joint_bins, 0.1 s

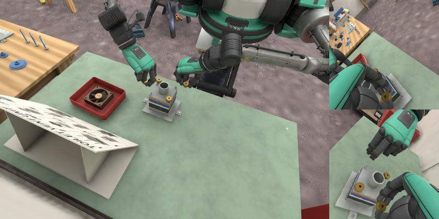R joints 84 82 -72 112 115 -68 -47, 438 -266 961, 1 0 -100, 30 95 0, 14, tips 15 30 124, 24 58 125, 6 59 125, -10 42 56, -22 42 51. L joints 95 19 -84 96 107 -63 -34, 396 -121 961, 0 0 -100, 30 95 0, 13, tips 15 -31 124, 24 -58 126, 6 -61 125, -10 -42 56, -22 -42 51. Torso joints 224. Camera 878 -85 1421, -59 -13 -80, -30 95 7

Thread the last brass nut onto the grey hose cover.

129 122 128 127 123 129 137 1 128 128 128 128 128 128 128 128 128 128 128 128 128 128 128 130 122 126 122 132 129 123 0 128 128 128 128 128 128 128 128 128 128 128 128 128 128 128 128
